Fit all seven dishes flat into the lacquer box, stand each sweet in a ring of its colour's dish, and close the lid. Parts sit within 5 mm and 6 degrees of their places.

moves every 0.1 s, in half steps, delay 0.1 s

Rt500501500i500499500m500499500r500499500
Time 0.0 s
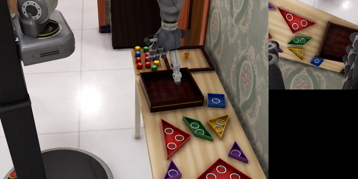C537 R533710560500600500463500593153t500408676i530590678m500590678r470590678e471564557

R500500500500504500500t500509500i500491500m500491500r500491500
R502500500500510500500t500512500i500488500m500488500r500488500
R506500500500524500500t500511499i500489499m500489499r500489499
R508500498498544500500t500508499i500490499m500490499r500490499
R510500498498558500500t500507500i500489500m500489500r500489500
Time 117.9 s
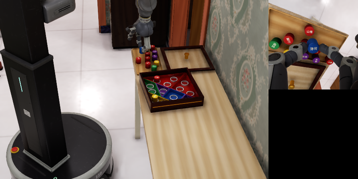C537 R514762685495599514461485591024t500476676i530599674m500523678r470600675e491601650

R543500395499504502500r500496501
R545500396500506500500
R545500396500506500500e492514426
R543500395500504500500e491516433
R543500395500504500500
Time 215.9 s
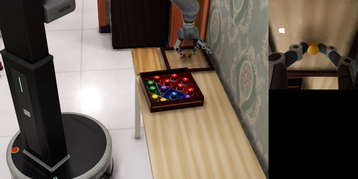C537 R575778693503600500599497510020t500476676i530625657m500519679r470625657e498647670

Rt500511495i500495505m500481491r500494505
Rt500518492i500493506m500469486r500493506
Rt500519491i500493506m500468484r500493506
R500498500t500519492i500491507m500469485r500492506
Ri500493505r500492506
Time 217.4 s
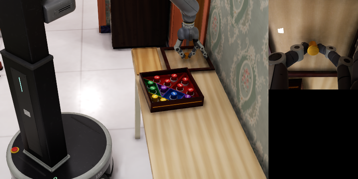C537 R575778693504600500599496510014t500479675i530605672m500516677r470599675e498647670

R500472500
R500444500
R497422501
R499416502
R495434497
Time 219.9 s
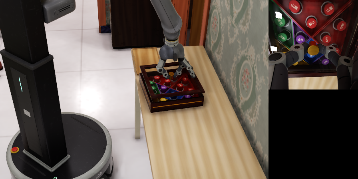C537 R545759618505600504598494518014t500479675i530605672m500517678r470598675e488607615

hold
hold
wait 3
R499498502
hold
hold
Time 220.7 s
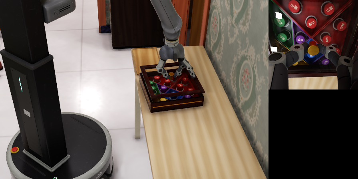C537 R545760618506600504598494518014t500479675i530605672m500517678r470598675e488607616

hold
R500504500502498494500
R500510500502498489500
R498512499500500493500
R498510499
R497508498
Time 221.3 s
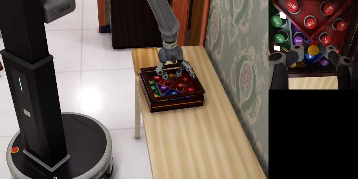C537 R546762617510599505598489519014t500479675i530605672m500517678r470598675e488608615

R496502495
R494498491
R494498491
R496500495499500502500
R498504496496500502500
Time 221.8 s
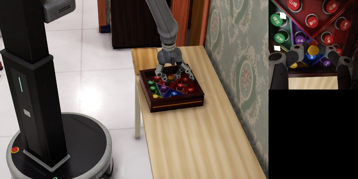C537 R545764616511599505598489519014t500479675i530605672m500517678r470598675e488609614

R498506499494500501500
R498506499496500502500
R500506500496500502500
R500504500
R500502500
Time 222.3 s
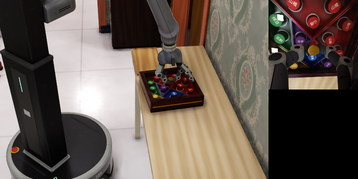C537 R545766616509600501598491519014t500480675i530605672m500517678r470598675e491610618

hold
hold
R500500500t500509497i500501499m500484494
R502496501t500501500i500501500m500499500
Rt500498500m500501500
Rt500497500i500502499m500502500
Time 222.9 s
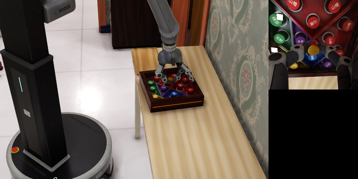C537 R545766616508600501598492519015t500479675i530603673m500518678r470598675e491610618

Rt500496499m500503499
Rt500492500i500506496m500509499r500507496
Rt500489500i500511492m500512499r500514491
Rt500491501i500513490m500509500r500515490
Rt500497501i500513490m500504501r500515490
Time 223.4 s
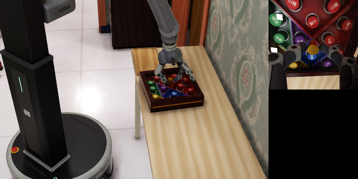C537 R545765616509600501598491519032t500471675i530610669m500526678r470604672e491610618

Ri500509492r500514490
Ri500506495m500499500r500510492
Ri500502498r500506495
Ri500505496
Rr500504496
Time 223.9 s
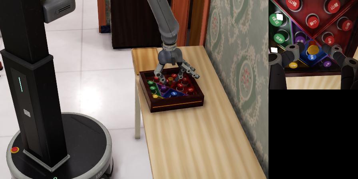C537 R545765617508600501598492519039t500468676i530621660m500530678r470621660e491610618

R499498502t500501500i500503497r500503497
R499492502
R500474500r500504497
R499448497
R499424497r500502498
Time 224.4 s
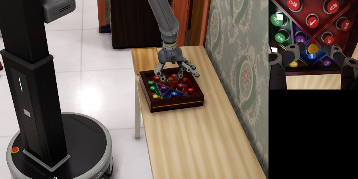C537 R545763617509600501598491519038t500469676i530625657m500529678r470623659e490608618

R498410499
R500410500
R500418500
R499440502
R499468502
